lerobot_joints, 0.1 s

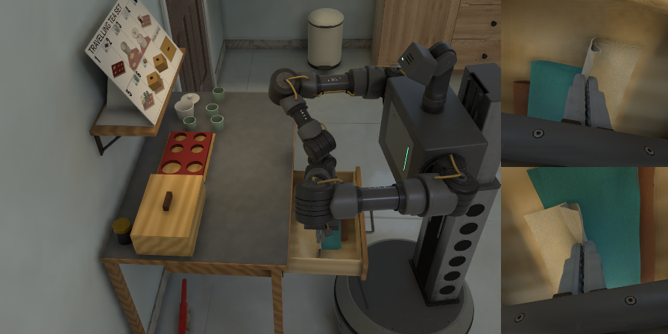R joints 97 5 -117 126 -64 -10 129, 350 -77 709, -1 0 -100, -98 19 1, 2. L joints 98 6 -118 121 -62 -7 100, 381 79 709, 0 0 -100, 98 -19 0, 2. Torso joints 585. Base. Camera 638 1167 2083, -3 -73 -68, -99 10 -6
{"right_j1.pos": 96.5, "right_j2.pos": 4.5, "right_j3.pos": -117.4, "right_j4.pos": 126.2, "right_j5.pos": -63.9, "right_j6.pos": -9.8, "right_j7.pos": 128.7, "right_grip.pos": 2, "left_j1.pos": 97.5, "left_j2.pos": 6.1, "left_j3.pos": -118.4, "left_j4.pos": 121.0, "left_j5.pos": -62.3, "left_j6.pos": -7.1, "left_j7.pos": 100.0, "left_grip.pos": 2, "t1.pos": 584.8, "forward.pos": 0.0, "left.pos": 0.0, "turn_left.pos": 0.0}

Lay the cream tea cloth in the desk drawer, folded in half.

{"right_j1.pos": 95.5, "right_j2.pos": 2.9, "right_j3.pos": -118.5, "right_j4.pos": 127.0, "right_j5.pos": -63.4, "right_j6.pos": -11.7, "right_j7.pos": 130.9, "right_grip.pos": 5, "left_j1.pos": 96.1, "left_j2.pos": 5.8, "left_j3.pos": -119.1, "left_j4.pos": 122.6, "left_j5.pos": -62.4, "left_j6.pos": -9.5, "left_j7.pos": 101.6, "left_grip.pos": 4, "t1.pos": 583.4, "forward.pos": 0.0, "left.pos": 0.0, "turn_left.pos": 0.0}
